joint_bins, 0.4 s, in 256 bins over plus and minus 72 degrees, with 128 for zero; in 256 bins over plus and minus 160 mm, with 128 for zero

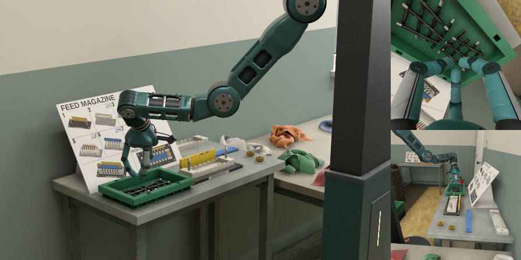R joints -38 33 61 -38 -108 -63, 494 234 79, 12 3 -99, -12 99 1, 13, tips 0 -15 153, 13 7 152, -12 7 152. Torso joints 836. Base. Camera -785 1507 707, 61 -74 -27, -77 -64 0

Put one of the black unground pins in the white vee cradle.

126 120 141 124 156 75 22 128 128 128 128 128 128 128 128 128 128 128 128 128
